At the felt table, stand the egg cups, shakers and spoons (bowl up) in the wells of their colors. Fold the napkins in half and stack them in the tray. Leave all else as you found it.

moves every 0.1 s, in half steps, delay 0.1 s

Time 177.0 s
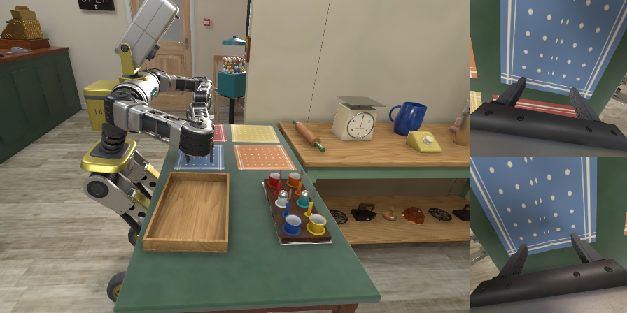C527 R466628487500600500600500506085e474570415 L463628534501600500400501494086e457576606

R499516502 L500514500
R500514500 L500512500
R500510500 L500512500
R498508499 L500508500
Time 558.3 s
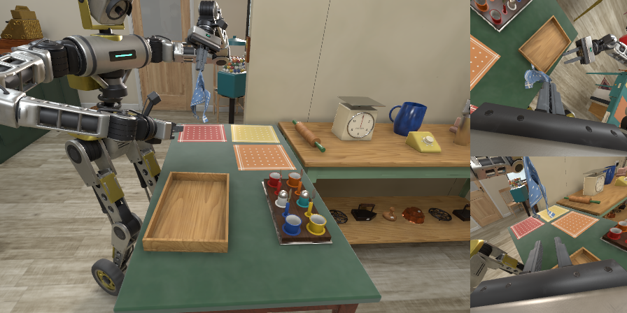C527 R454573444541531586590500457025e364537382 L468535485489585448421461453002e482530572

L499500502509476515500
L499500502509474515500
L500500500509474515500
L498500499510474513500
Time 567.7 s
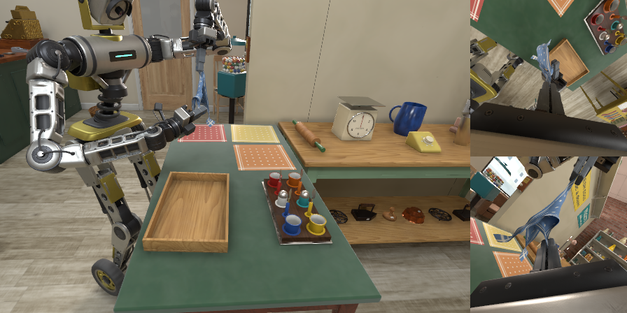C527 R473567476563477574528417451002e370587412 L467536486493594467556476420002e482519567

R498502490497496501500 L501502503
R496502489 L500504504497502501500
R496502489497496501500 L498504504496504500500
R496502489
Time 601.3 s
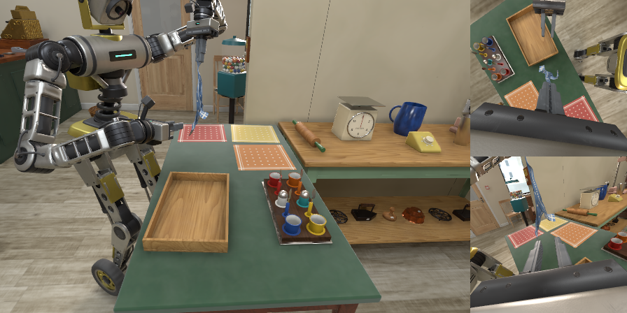C527 R454573450549517586587492452025e360589414 L467529489493595470421513560002e475499574

R511506514498508471500
R511506514498508471500
R511506514498508471500
R509504515498508471500
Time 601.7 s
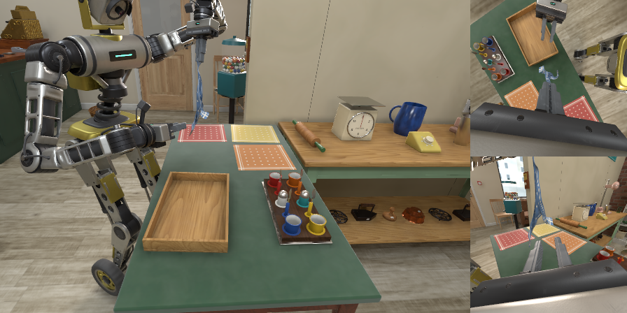C527 R456575453556508582581473447025e358593421 L467529489493595470421513560002e475499574

R509506515498508471500
R511506514498508471500
R511506514498510471500
R509504515498510471500
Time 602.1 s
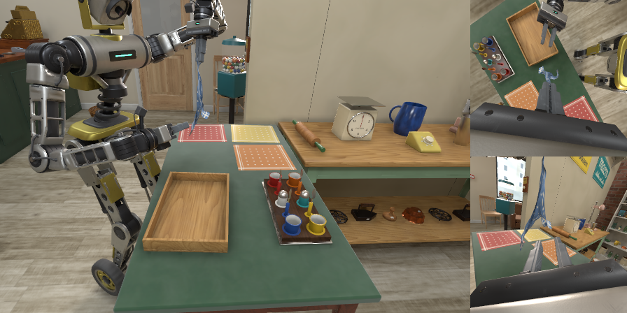C527 R458576456562496579569455444025e357597430 L467529489493595470421513560002e475499574

R509504515498508471500
R510504513498508471500
R509506515498508471497
R509506515495508472500
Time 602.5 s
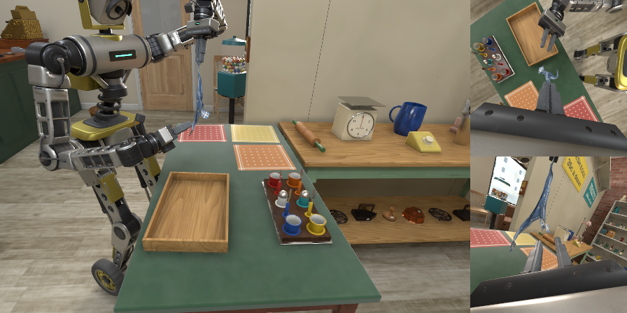C527 R461577459564483575554440440025e358600439 L467529489493595470421513560002e475499574

R509504515495508472500
R507504514498508471500
R507506514498508471500
R507506514498508471500
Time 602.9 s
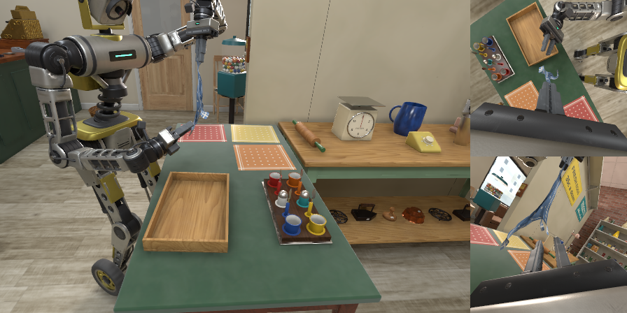C527 R462578462564471571535429439022e360602447 L467529489493595470421513560002e475499574

R508504517498508471500
R516496522498506475500
R524488530497504481497
R528482536498502490500
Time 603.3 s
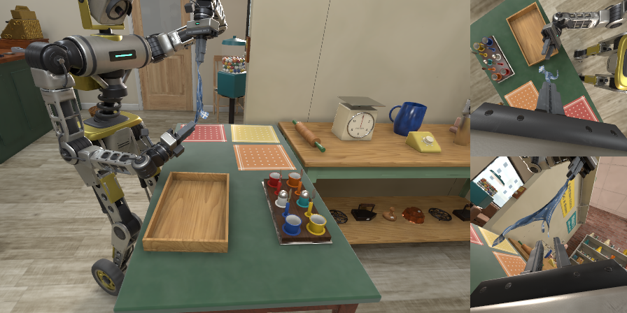C527 R465578466560459568516422439022e364602454 L467529489493595470421513560002e475499574

R530480537e519498502
R530480532e516498494
R526484526e513500490
R517486521e511500496
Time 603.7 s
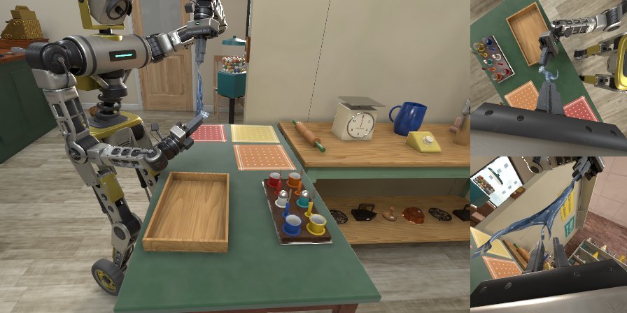C527 R471574474559457568512421440019e369602456 L467529489493595470421513560002e475499574

R511490514e506498501
R508494508e506498502
Re502500501
hold
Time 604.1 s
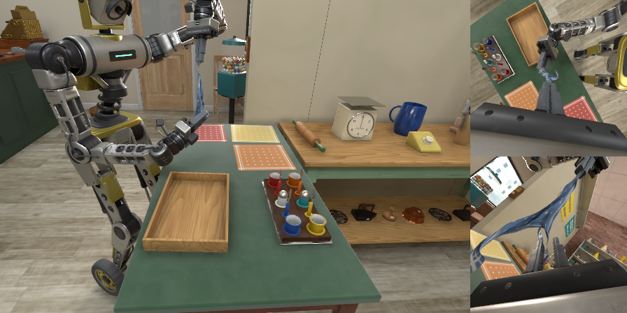C527 R474572477559457568512421440019e371601456 L467529489493595470421513560002e475499574

hold
hold
hold
hold
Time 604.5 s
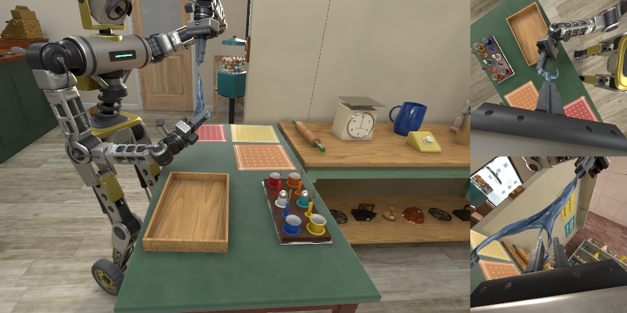C527 R474572477559457568512421440019e371601455 L467529489493595470421513560002e475499574

hold
hold
hold
hold
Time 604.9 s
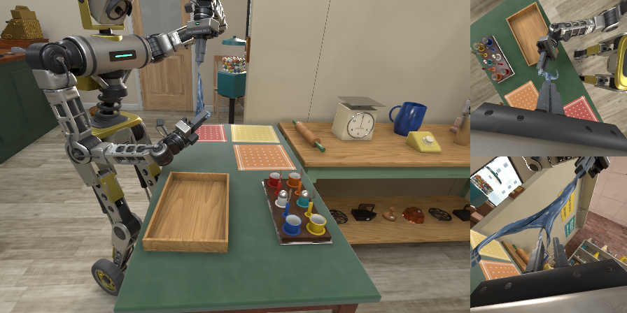C527 R474572477559457568512421440019e371601455 L467529489493595470421513560002e475499574

hold
hold
hold
hold
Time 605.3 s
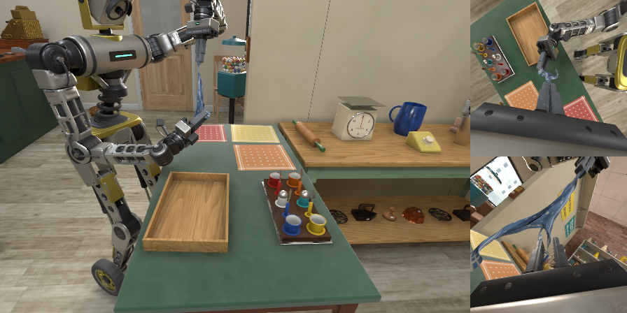C527 R474572477559457568512421440019e371601455 L467529489493595470421513560002e475499574

hold
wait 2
R501500498500500500495
R503498497
R504498495
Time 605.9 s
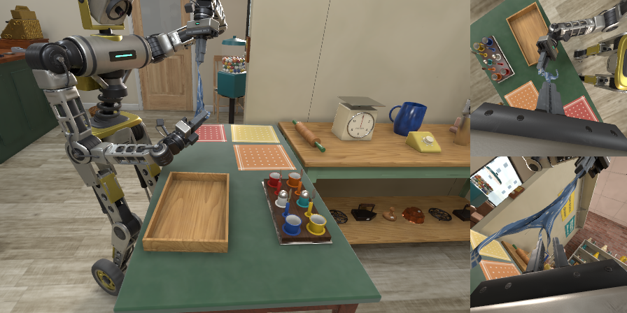C527 R474572477559457568512421440014e371601455 L467529489493595470421513560002e475499574

R504498495
R502500496
R501500498
hold
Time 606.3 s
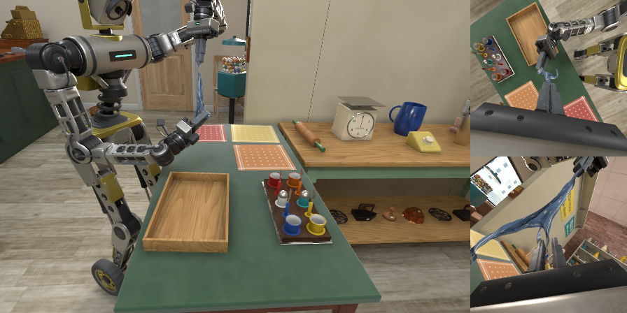C527 R475572476559457568512421440014e372601455 L467529489493595470421513560002e475499574

hold
hold
hold
hold
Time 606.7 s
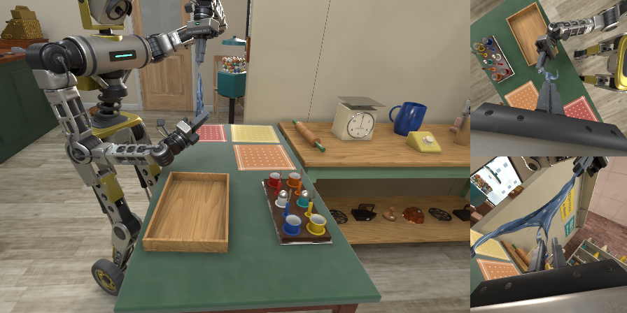C527 R475572476559457568512421440014e372601455 L467529489493595470421513560002e475499574

hold
R503498503
R506496507500500500486
hold
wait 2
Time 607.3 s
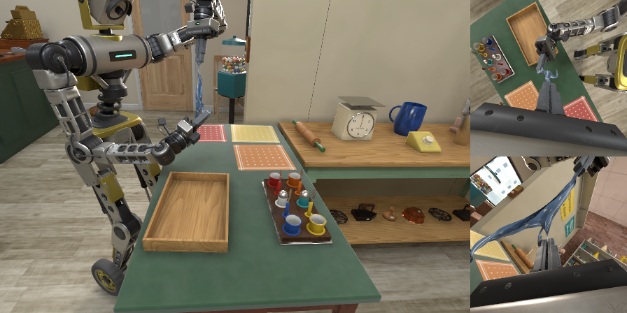C527 R475571477559457568512421440002e373601455 L467529489493595470421513560002e475499574

hold
hold
hold
hold
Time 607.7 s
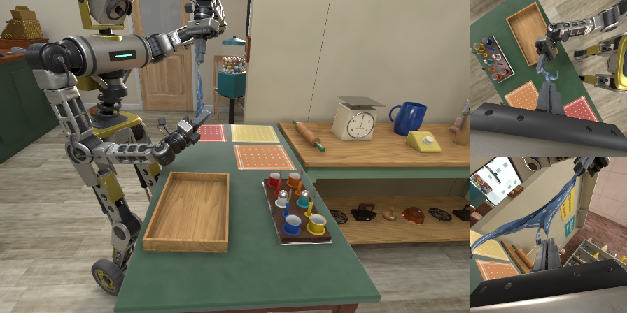C527 R475571477559457568512421440002e373601455 L467529489493595470421513560002e475499574

hold
hold
R498502499498502499500 L498502504498500499500
R499502497496502500500 L499506506497500501500
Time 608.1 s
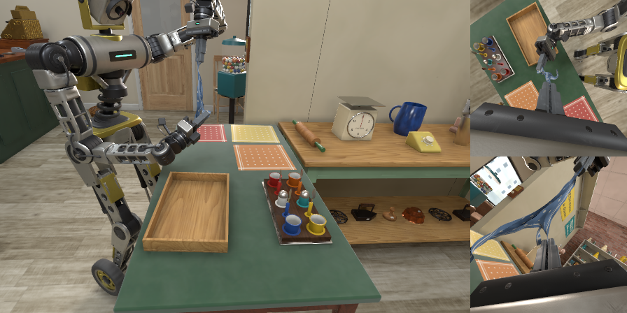C527 R475571477559457568512421440002e373601455 L467529489493595470421513560002e475499574

R497502497493502501500 L499506508497498501500
R499504497491502500500 L499506508497498501500
R497504497491502500500 L498506510
R496502498494502499500 L498508510497500501500
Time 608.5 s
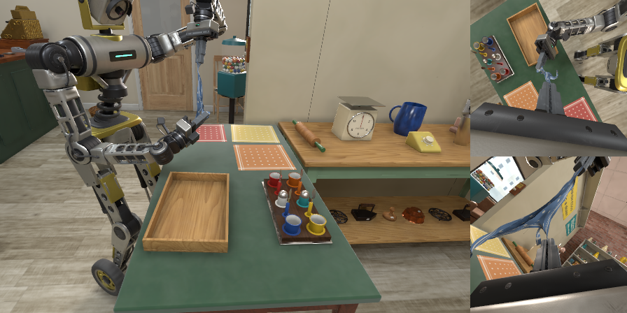C527 R475572476560461569512418443002e372601454 L467530490493594468420514559002e475500577

R496502498494500499500 L499508508497498501500
R499504497491500500500 L500506509497498501500
R499502497491502500500 L499506508497498501500
R496502498493502501500 L499506508
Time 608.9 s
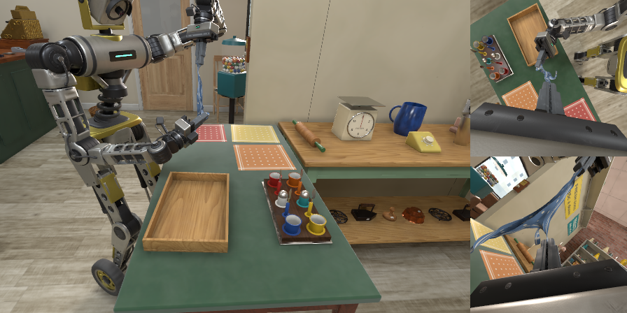C527 R474572476561465571511415448002e371601452 L467532493493594466419514557002e475502580

R496502498493502501500 L499506508497498501500
R497502497492502499500 L499508508
R497502497492502499500 L499508508497498501500
R499502497493502501500 L499506508497498501500
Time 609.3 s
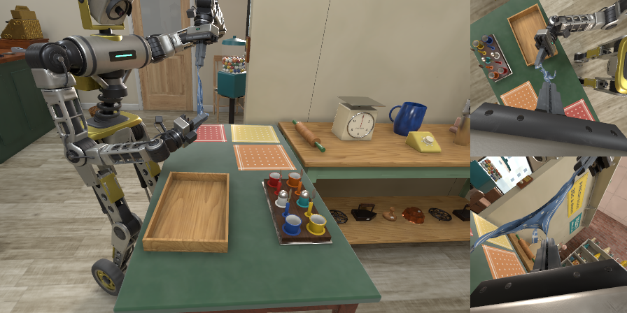C527 R474573475562469572511413453002e370601450 L466533494492593464418515556002e474504583

R498502499493500501500 L499506508497500501500
R496502498491500500500 L499506508497500501500
R497502497491502500500 L500508509497498501500
R497502497494502499500 L499508508497498501500
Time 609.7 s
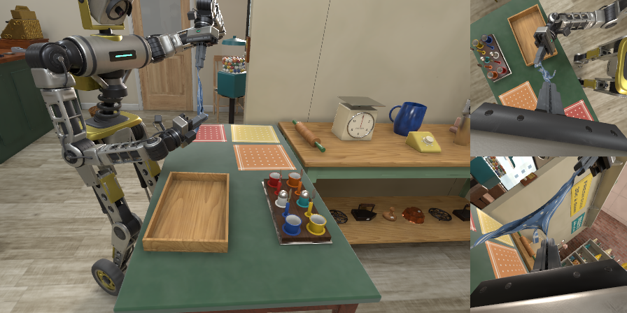C527 R473573475563473573511410458002e369601448 L466535496492592462418515555002e474506586

R496502498494502499500 L499508508497498501500
R496502498491502500500 L499506508497498501500
R498502499491502500500 L499506508497498501500
R499502497493502501500 L499506508497498501500
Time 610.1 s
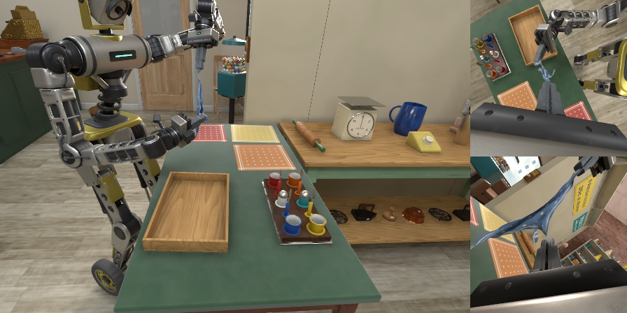C527 R473574474564477573510408463002e368601446 L466536498492592460417516553002e473507589

R499502497493500501500 L499508508
R496500498494500499500 L499508508497500501500
R496500498492502499500 L499508508497498501500
R496502498491502500500 L499506508497498501500
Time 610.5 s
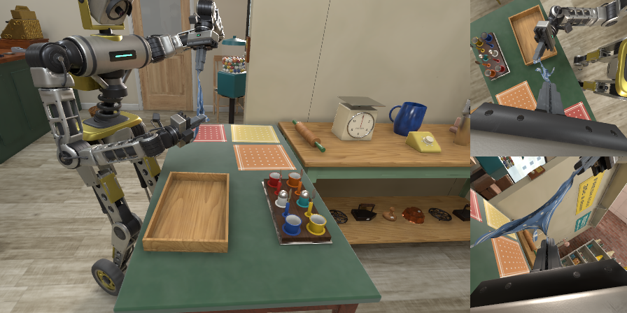C527 R472574474565481574510406467002e367601444 L466538500492591459416516552002e472509591

R496502498493502501500 L499508508497498501500
R499502497493502501500 L500508509
R498502499491500500500 L500508509497498501500
R497500497492500499500 L499508506496498500500
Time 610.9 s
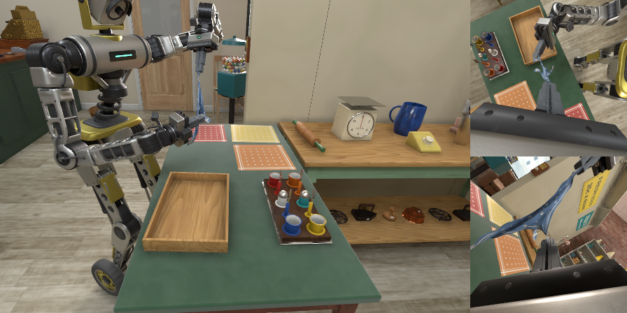C527 R472574473566486574510404472002e366601442 L465540501491590457415516550002e471511594

R497500497494502499500 L499508506
R496500498493502501500 L499506508497498501500
R498502499493502501500 L499506508
R499502497492502499500 L499508508497498501500
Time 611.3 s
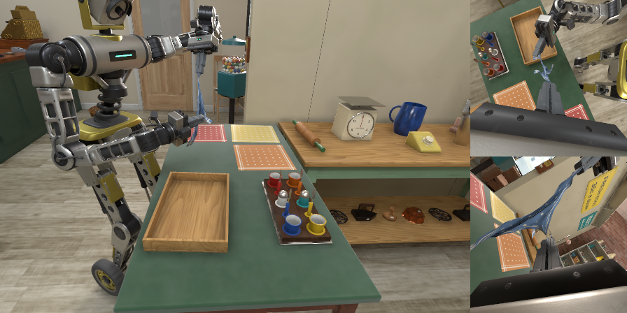C527 R471574473567490574510403478002e366600441 L465541503492589455414517549002e469513597

R496500498492502499500 L499508506
R496500498493502501500 L499508506497498501500
R496502498493500501500 L499508508
R498502499493500501500 L499508508497498501500
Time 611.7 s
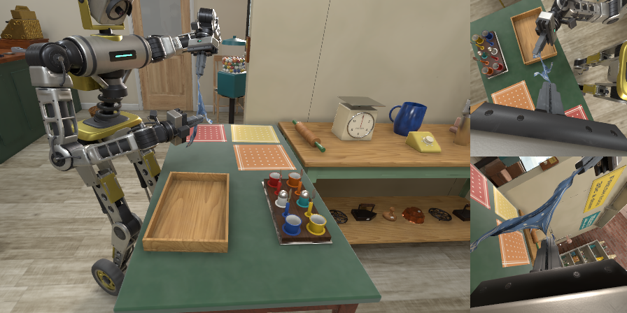C527 R470575472568494573510402483002e365600439 L465543504492588453414517547002e468514600

R498500499491502500500 L499508506
R496500498492502499500 L499508506497498501500
R496500498494502499500 L499508508497498501500
R498500499493500501500 L499508508497498501500
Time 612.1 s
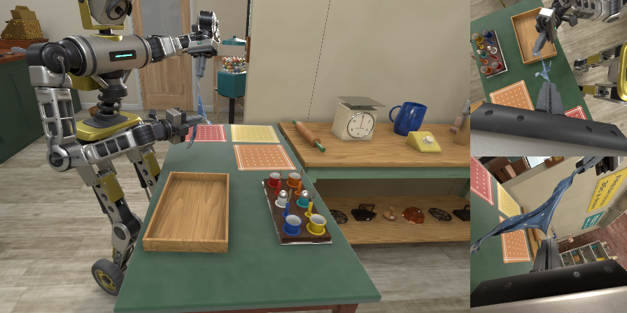C527 R470575472568498573510401488002e364600437 L465544506491587452413517546002e466516602

R498500499493500501500 L499510506497498501500
R496502498491502500500 L499510506
R496502498493502501500 L499508506497498501500
R496500498494502499500 L501508507
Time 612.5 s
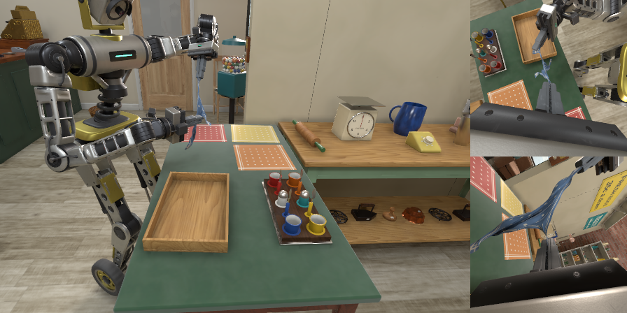C527 R469575472569502572510401494002e364599435 L465547508491586450412517545002e464518605

R498498499492502499500 L500508509497498501500
R498500499491502500500 L499508508
R496500498493500501500 L499508506497498501500
R496500498493500501500 L499508506
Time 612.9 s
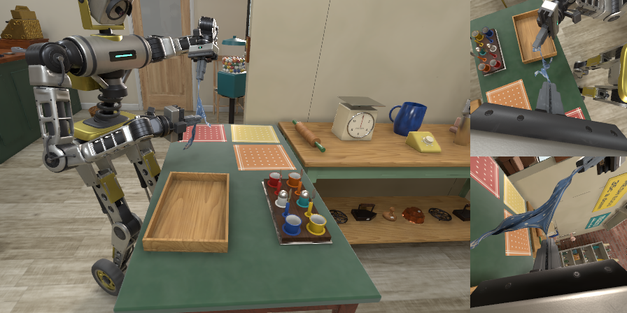C527 R469575472570506571510401499002e363599434 L465548509491585448411517543002e462519607

R498500499494502499500 L499508506496498500500
R498500499494502499500 L499510506
R496500500493502501500 L499510508497498501500
R496500498491502500500 L499508506
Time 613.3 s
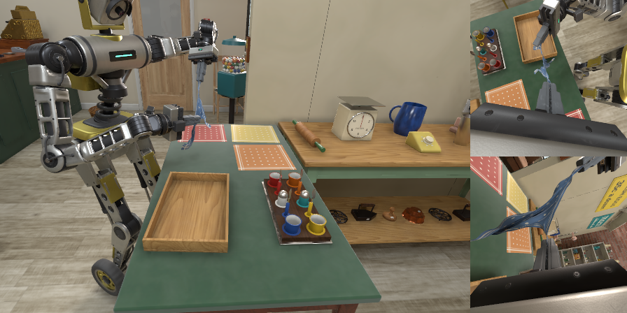C527 R468575471571510570510401503002e363598433 L464550511492584446411518542002e460521610

R498500499491500500500 L499508506497498501500
R498500499493500501500 L499510506
R496500498494502499500 L499510506497498501500
R496500498494502499500 L499508506
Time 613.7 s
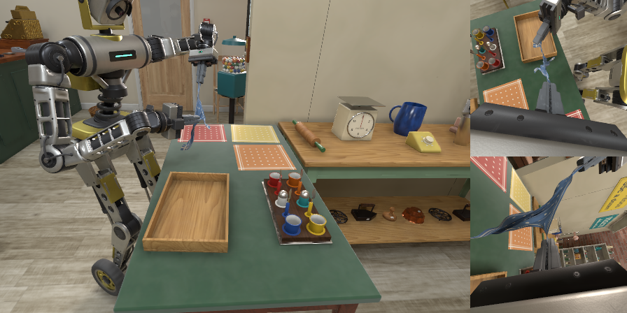C527 R467575471571514569511401509002e363598431 L464552512492583445410518540002e458522612

R498500499493502501500 L499508506498498499500
R498500499493502501500 L499508506497498501500
R497498501492500499500 L499508506497498501500
R496498500492500499500 L499508506497498501500
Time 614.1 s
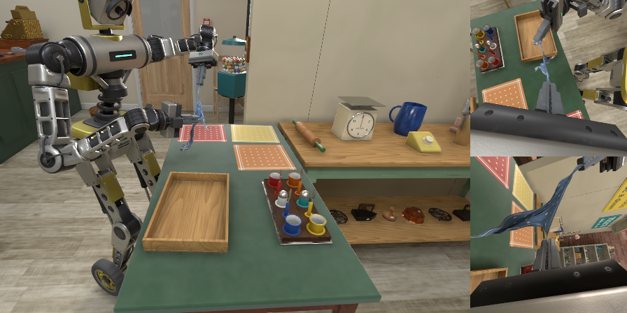C527 R467575471572518567512402514002e363598430 L464554513492582443410518539002e455524614

R496500498493502501500 L499510506497498501500
R498500499493502501500 L499510506497498501500
R497500501493502501500 L499510506497498501500
R496500500493502501500 L499510506497498501500
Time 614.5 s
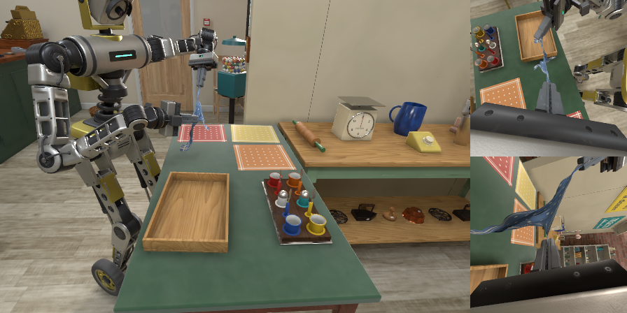C527 R466575471573521565512403519002e363597429 L464556515492581442409518537002e453525616

R496500500493500501500 L499508506
R497500501492500499500 L500508504498498499500
R498498499492502499500 L500510504497498501500
R498498499493502501500 L499510506497498501500
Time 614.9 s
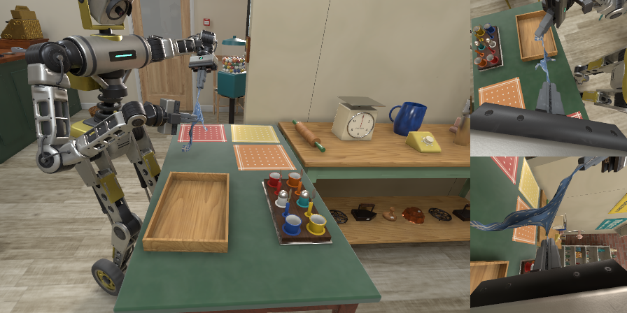C527 R465575471573525563512404524002e363597428 L464558516492580440408518536002e450526618

R498498499493502501500 L499508506497498501500
R497500501494500499500 L499510506497498501500
R496498500494500499500 L499510506497498501500
R496498498491502500500 L499510506
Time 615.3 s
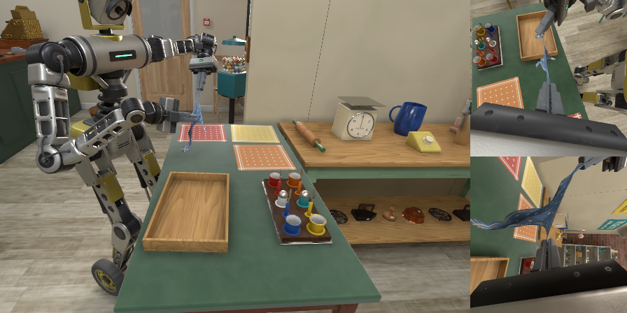C527 R465574471574528561513405529002e363596428 L464560517492579439408518534002e448527619

R498498499491502500500 L498508504498498499500
R497500501493502501500 L500510504497496501500
R497500501494502499500 L499510506
R497500501494502499500 L499508506497498501500
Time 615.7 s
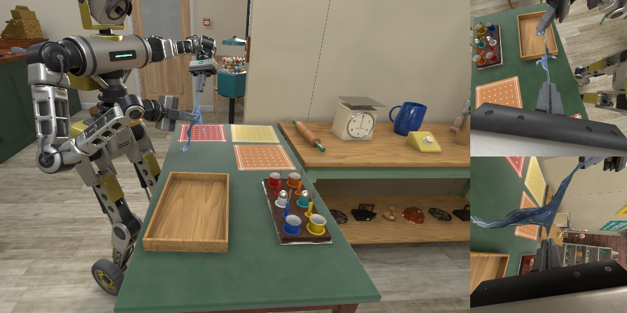C527 R464574471575532558513407534002e364596427 L464562518493578437407518532002e445527621

R496500500493500501500 L500510504
R496498500493500501500 L500510504497498501500
R498498499493502501500 L500510504497498501500
R498498499494502499500 L498508506497498501500
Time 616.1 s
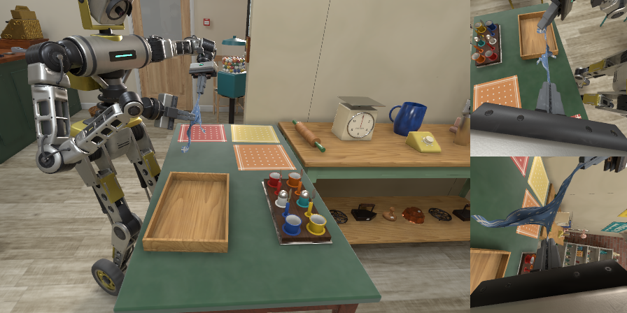C527 R463574471575535556514409538002e365596426 L464564519493576436407518531002e442528622

R497498501494502499500 L499510506497498501500
R496498500491502500500 L500510504
R497498501491500500500 L500510504497498501500
R498498499493500501500 L500510504
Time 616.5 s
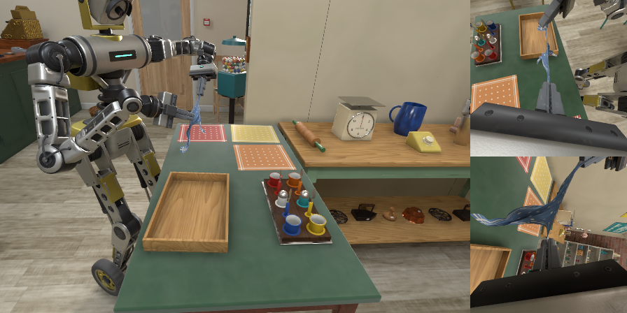C527 R463573471576538553514411543002e365596426 L463566520493575434406518530002e440528623

R497500501496502500500 L500508504497498501500
R497500501496502500500 L501504503
L499502502
hold
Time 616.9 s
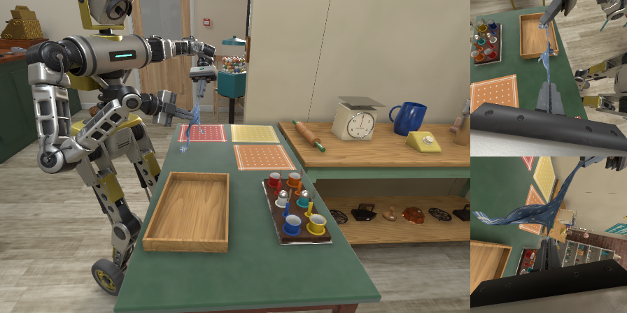C527 R462573471576540551515413546002e366595426 L463568521493574433406517529002e438529624

hold
hold
hold
hold
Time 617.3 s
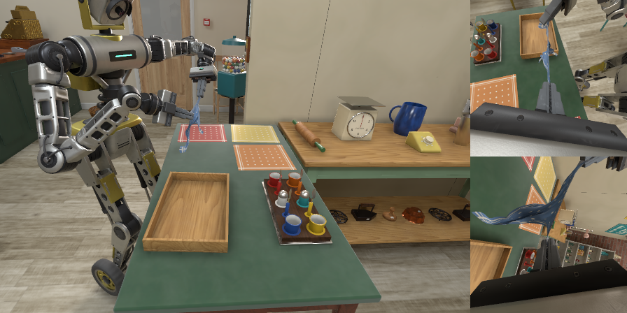C527 R462573471576540551515413547002e367595426 L463568521493574433406517529002e438529624

hold
hold
R511504505499500502500e511502509 L511506505
R524510510498500504500e524504515 L522512510500498500500
R537518516498500506500e537502516 L533520514
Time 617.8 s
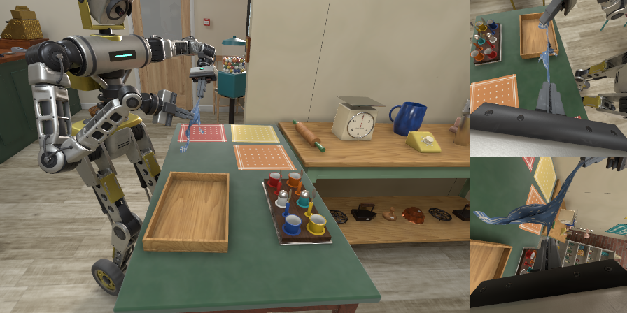C527 R463573471576541551516413547002e367595426 L464568522493574433406517528002e438528624

R544522519497500507500e545500517 L540524519502498501500
R548524521496502509500 L545526522501498503500
R550524521496502509500 L547528523501496503500
R550526521496502509500 L548528521
